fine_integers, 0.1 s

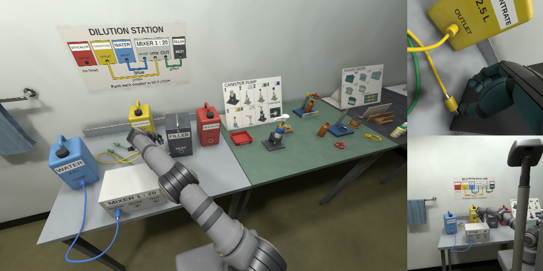R 658 191 69, 1 -32 -95, 98 -21 8, 31, tips 13 17 105, 20 61 106, 6 62 105. Base. Camera 21 136 658, 73 -21 -65, -27 -96 0
65788,19104,6887,22393,17931,-2793,3144,1265,1749,10454,2037,6149,10570,560,6157,10492,0,0,0

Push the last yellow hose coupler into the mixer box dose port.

65674,18401,4124,22387,17934,-2800,3147,1285,1708,10460,2064,6155,10568,565,6167,10488,-2,-1,0
